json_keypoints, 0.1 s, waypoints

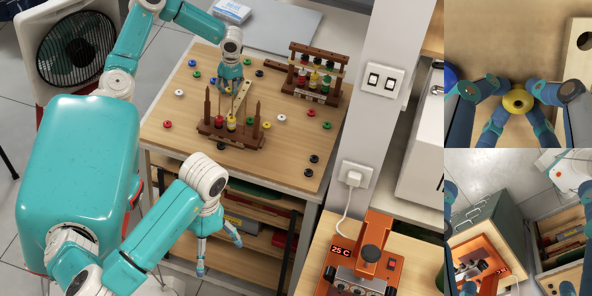R 349 -296 1197, 0 0 -100, 0 100 0, 126, tips 0 -73 123, 72 0 123, 0 72 123, -72 0 123. L 371 583 776, -1 0 -100, 89 46 -1, 24, tips 0 19 124, 19 0 124, 0 -19 124, -19 0 124. Base. Camera 402 -1031 2349, -2 65 -76, 100 6 3
{"right": {"points": [349.1, -296.3, 1317.4, 349.2, -369.4, 1197.5, 349.3, -223.3, 1197.4], "thumb": [0.0, -72.6, 123.2], "index": [72.4, 0.0, 123.3], "middle": [0.0, 72.4, 123.3], "ring": [-72.4, 0.0, 123.3]}, "left": {"points": [371.6, 583.0, 896.3, 390.0, 592.9, 776.1, 351.1, 572.6, 776.5], "thumb": [0.0, 18.6, 123.8], "index": [18.7, 0.0, 123.8], "middle": [0.0, -18.6, 124.0], "ring": [-19.0, 0.0, 123.9]}, "base": [0.0, 0.0, 0.000]}

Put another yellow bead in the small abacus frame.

{"right": {"points": [349.1, -296.0, 1317.7, 349.0, -369.0, 1197.6, 349.1, -222.9, 1197.8]}, "left": {"points": [370.7, 583.5, 896.4, 383.2, 589.8, 776.3, 357.7, 576.5, 776.4], "thumb": [0.0, 13.1, 121.3], "index": [10.2, 0.0, 120.3], "middle": [0.0, -9.3, 120.5], "ring": [-10.6, 0.0, 120.4]}, "base": [0.2, 0.0, 0.000]}
